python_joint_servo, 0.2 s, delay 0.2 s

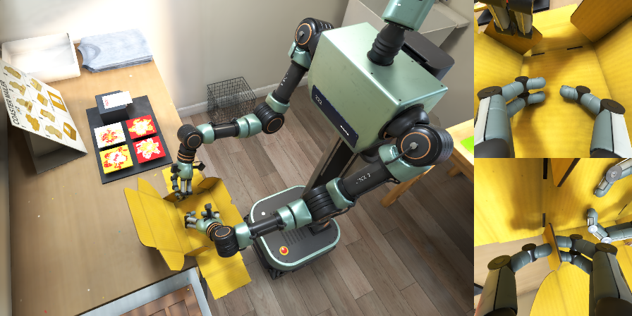R joints 20 -7 82 16 -79 -95, 612 -102 50, 38 38 -84, -17 93 34, 1, tips 0 -10 128, 12 8 130, -12 8 129. L joints 26 -9 57 44 -76 -14, 568 -23 11, 11 -77 -63, -97 5 -23, 19, tips 0 18 129, 12 -18 131, -12 -19 131. Torso joints 747. Base. Camera 700 420 1028, -30 -49 -82, -90 43 7
right.servo_j([0.355, -0.120, 1.433, 0.274, -1.374, -1.652])
right.gripper.move(0.001)
right.move_thumb(0.000, -0.010, 0.128)
right.move_index(0.012, 0.008, 0.130)
right.move_middle(-0.012, 0.008, 0.129)
left.servo_j([0.447, -0.156, 1.002, 0.761, -1.323, -0.249])
left.gripper.move(0.019)
left.move_thumb(0.000, 0.018, 0.129)
left.move_index(0.012, -0.018, 0.131)
left.move_middle(-0.012, -0.019, 0.131)
torso.move(0.747)
base.move(0.000, 0.000, 0.000)

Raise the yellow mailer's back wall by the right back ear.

right.servo_j([0.291, -0.123, 1.464, 0.278, -1.360, -1.664])
right.gripper.move(0.000)
right.move_thumb(0.000, -0.001, 0.123)
right.move_index(0.012, 0.002, 0.126)
right.move_middle(-0.012, 0.002, 0.126)
left.servo_j([0.437, -0.151, 0.955, 0.779, -1.279, -0.309])
left.gripper.move(0.026)
left.move_thumb(0.000, 0.024, 0.133)
left.move_middle(-0.012, -0.019, 0.133)
torso.move(0.745)
